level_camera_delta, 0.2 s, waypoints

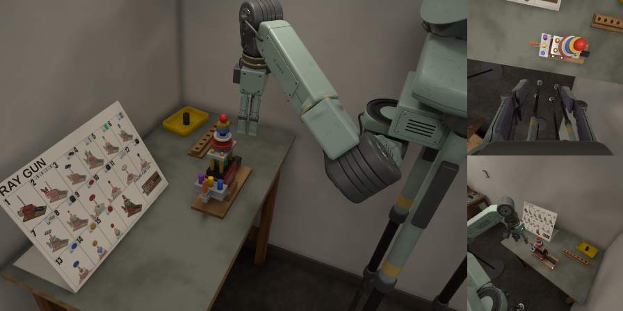R 69 475 763, 0 100 0, 23 0 97, 60. Base. Camera 1571, 4 61 79, 100 -6 0

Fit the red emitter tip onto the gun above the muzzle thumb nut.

done
